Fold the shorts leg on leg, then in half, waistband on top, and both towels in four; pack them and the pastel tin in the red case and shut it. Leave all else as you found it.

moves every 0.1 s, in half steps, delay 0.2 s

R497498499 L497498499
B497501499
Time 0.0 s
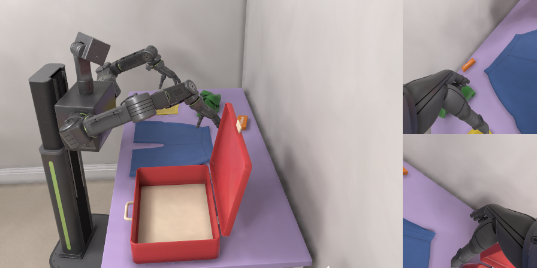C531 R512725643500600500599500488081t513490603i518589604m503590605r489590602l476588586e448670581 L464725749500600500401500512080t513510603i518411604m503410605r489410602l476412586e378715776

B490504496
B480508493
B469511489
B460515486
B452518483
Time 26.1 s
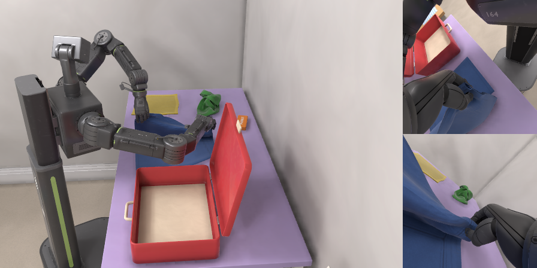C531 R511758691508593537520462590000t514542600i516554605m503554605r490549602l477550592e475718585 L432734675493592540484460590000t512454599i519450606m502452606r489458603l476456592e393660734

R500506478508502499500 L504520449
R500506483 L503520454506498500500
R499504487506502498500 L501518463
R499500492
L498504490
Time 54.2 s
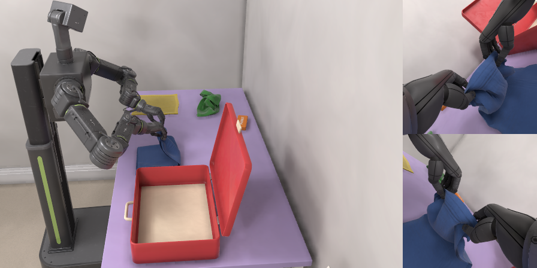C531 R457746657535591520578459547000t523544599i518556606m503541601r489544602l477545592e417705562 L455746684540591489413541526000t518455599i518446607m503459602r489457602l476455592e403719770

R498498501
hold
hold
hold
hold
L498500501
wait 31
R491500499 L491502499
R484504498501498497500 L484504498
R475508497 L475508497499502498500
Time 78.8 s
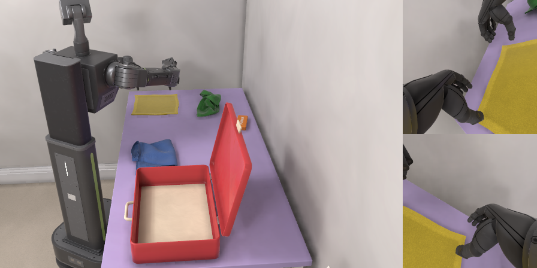C531 R461760829500600500517501599053t513506604i518572605m503572605r489572602l477574592e464702732 L416760828500600499451499413052t512493604i518428605m503428605r489428602l477426592e331710789

R503544492 L497544497497500503500
R502542493 L497542497
R502536493498500501500 L497536499
R502530493 L499528496498500501500
L499518496
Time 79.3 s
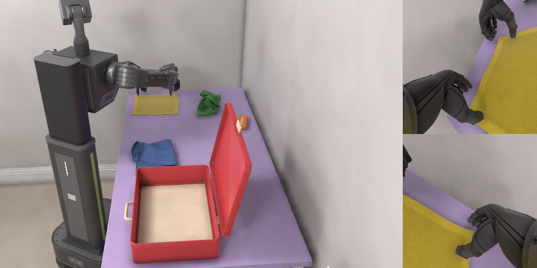C531 R462769828500600497517503599053t513506604i518572605m503572605r489572602l477574592e460706733 L415769828498600497451497413052t512493604i518428605m503428605r489428602l477426592e332713787

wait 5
R499498496
hold
hold
hold
R498500494 L499502498
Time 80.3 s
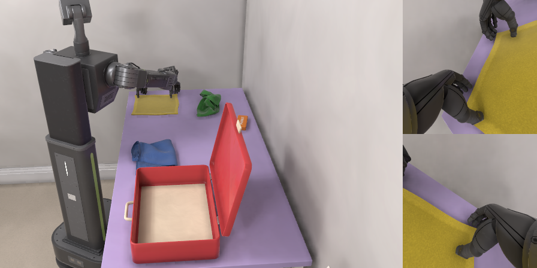C531 R462772828499600497517503599053t513506604i518572605m503572605r489572602l477574592e459707734 L415772827498600497451496413052t512493604i518428605m503428605r489428602l477426592e332714786

R498502494 L499504498
R500504494 L499506498
R500506496 L499504498
L499506498
R499506496 L499506498
hold
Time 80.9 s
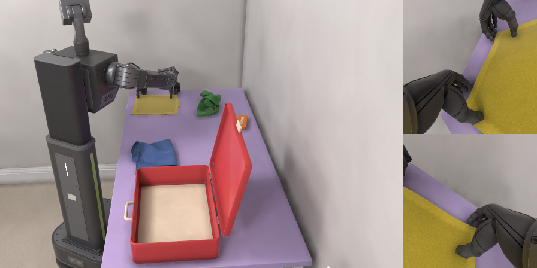C531 R462772828499600497517503599053t513506604i518572605m503572605r489572602l477574592e458707734 L415773827498600497451496413052t512493604i518428605m503428605r489428602l477426592e333715786

hold
Rt499501500
R499502496t500502500i500499500r500496500l500496500 L499504496t501496500i500502500m500501500r500505500l500505500
R497504493t500511500i499494500m500497500r500494500l500494500 L496504495t501486499i500507500m500503500r500506500l500507500
R498504490t501520498i499489500m501495500 L495506493t502477497i500512499m500506500
R497502488t502526496i500487499m501492500r500496500l500497500 L494504491t502475495i499514498m500508499r500504500l500503500
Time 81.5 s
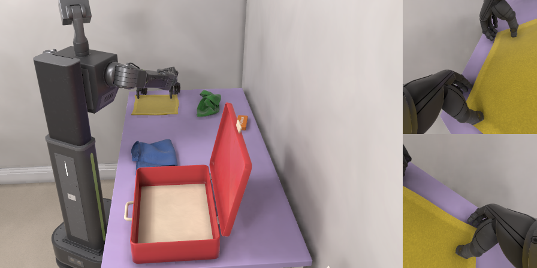C531 R462773828499600497517503599052t513507604i518571605m503572605r489570602l477571592e458708734 L415773827498600497451497413051t512492604i518429605m503428605r489431602l477429592e333715786

R499502487t502523495i500487498m500491499r500495500l500496500 L494504490t501480495i499513498m500509499r500506500l500505500
R499502487t501516496i500489498m500491499r500492500l500492500 L494504490t500490498i500509499m500508500r500508500l500507500
R497502488i500491498m500491499r500491500l500492500 L494502490t500494499i500508499m500507500r500508500l500508500
R497500486t499502500i500495500m500494500r500492500l500493500 L496502489t500500501i500505500m500505500r500507500l500507500
R497502488t499500500l500495500 L496504489i500505500m500504500r500506500l500506500
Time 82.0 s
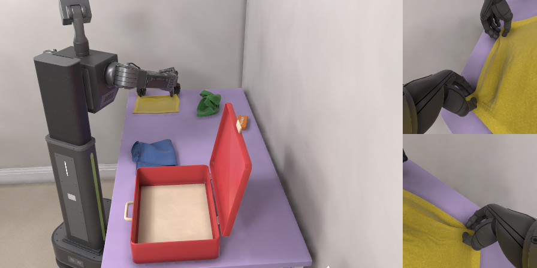C531 R462773826499600497517503599011t514534601i517555604m504561604r489561602l476562592e461708732 L414773826498600497451497413011t514466600i517444604m503440604r489440602l476438592e331715786

R497502488t499497501r500496500l500495500 L494504490t499503501i500503500r500505500
R497502488t500503499i500495499m500496500r500497500 L493504488t499497500i500507499m500504500l500503500
R497502488t500503500i500496499r500497500 L493504488t499497500i500506499m500503500r500503500
R499502487t500510497i500493498m500495499l501498500 L494504490t500491497i500509498m500504499l501502500
R499502487t500512496i500492498m500495499r500498500 L494504490t500488496i500511497m501505499r501503499l501503500
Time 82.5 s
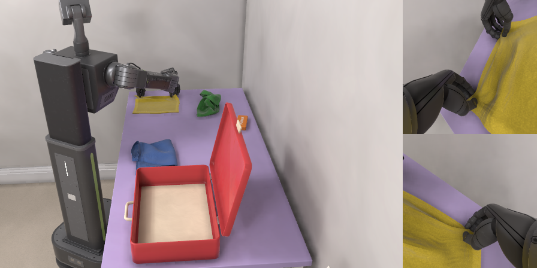C531 R461773825499600497517503599008t514534601i518551604m503556604r489553602l476554592e463709730 L414773825499600497451497413008t514467602i517446605m503446604r489447603l476446592e330716786

R499504487t500512495i499491497m500494498r500498500l500498500 L494504490t500488495i500511497m501505499r501503499
R499502487t500512495i499490497m500494499r500498500l500498500 L494504490t500488495i500511497m500505499r500503500l500503500
R499504487r500498500l500498500 L494504490t500489495i499511496m500505498r500503500
R499504487t501513495i500489497r500498500l500498500 L494502490i499509497m500504499r500503500l500502500
R497504488t501513494m501495498r500498500l500498500 L494502491t501493497i499509497m500503499r500503500l500502500
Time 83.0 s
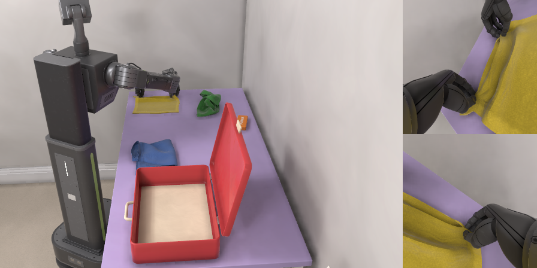C531 R461773823499600497517503599003t514536601i517551604m503553604r489550602l477551592e465709728 L413773823498600497451497413000t514458599i518452604m504451604r489451602l477450592e329716786

Rt501514494i499488496m501494498r500498500 Ll500502500
Ri499488496l500498500 L498504494t502493497i500510497m500502500r500502500l500502500
Rr500498500 L499504496t502493497m500503500
R499498498500500500500i500487496 L499500498500500500500t500509505i500502501m500501502r500505500l500505500
Rm500495499 Lt499508505i499503501m500502502r500505500l500505500
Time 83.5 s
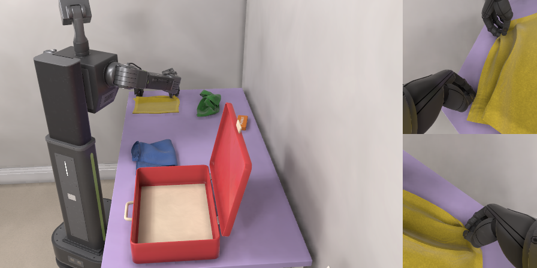C531 R461773822499600497517503599002t515536602i517551605m504551604r489547602l477548592e466709728 L412773822498600497451497413000t513457599i518453604m504454603r490455602l477453592e328716786

Rt501515493 L500500500t500505504i499504500m500503501r500506500l500506500
Ri499487495m500494498r500499500l500499500 Lt500500502i500505499m500505500
Lt500498501i500506499m500505500
Rt500516493 Lt500496500m500505500
L499500496t500495499i500506498
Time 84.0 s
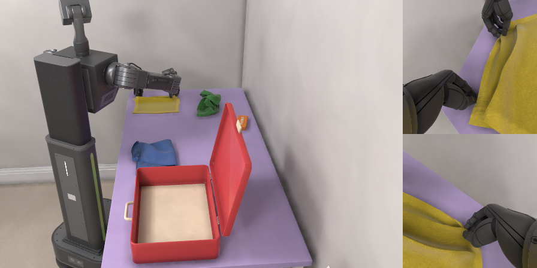C531 R461772822499600497517503599002t515535602i518550605m504550605r489546603l477547592e466709728 L412773822498600497451497413000t512464605i518455606m503457606r489462603l477460592e328716786

Ri499487495r501499500 L499496496498498501500t501490497i499507498m500503498
L499490496t502481492i498511495m501506496
Rm500494498 L499484496496496501500t503473487i498516493m501509495
Rl500499500 L499482496497496503500
Rt501517492 L500484494495496504500t504476489m500508496
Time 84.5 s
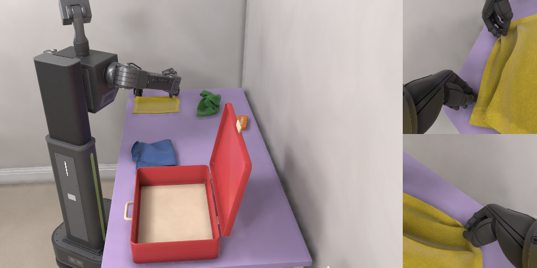C531 R461772822499600497517503599002t515535602i518550605m503550605r490545603l477547592e466709727 L412772822498600496451496413000t512461604i517456606m504460606r489462603l477460592e328716786

Ri499486495 L497488488495496504500
L495494483494494502500
L494498479494494502500t502502501i501503500m501499500r500498500l500499500
Rr500499499 L493500477494494502500t502504500m501498499r500496500l500496500
L496502478m501498500
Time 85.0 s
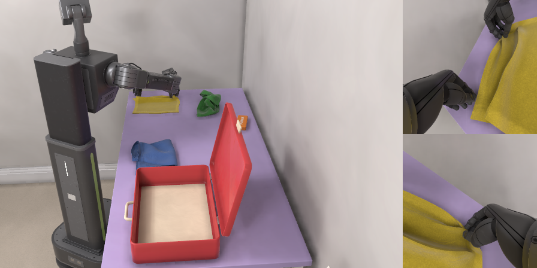C531 R461772822499600497517503599002t514535602i517550605m503550605r490545603l477546592e466709728 L412770820496600493455492411000t511459604i517456606m502461605r489462602l477460592e328715786

L498504484
L498508490498498501500t501497499i500504499
L500512494t501497499i500503499
L499510496
hold
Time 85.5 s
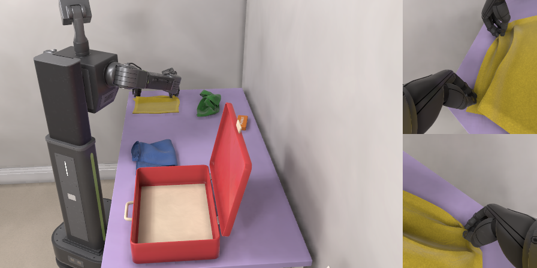C531 R461772822499600497517503599002t514535602i517550605m503550605r490544602l477546592e466709728 L411771817496599491457490410000t512464605i518457606m503459605r489458602l477456592e328716786

L499502498t501493499i499505498m500505499r500504500l500502500
Lt502483495i499509496m501507498l500504500
Lt503475490i498513494m501508496
Lt504472488i498514494m501508496
Lt505473488
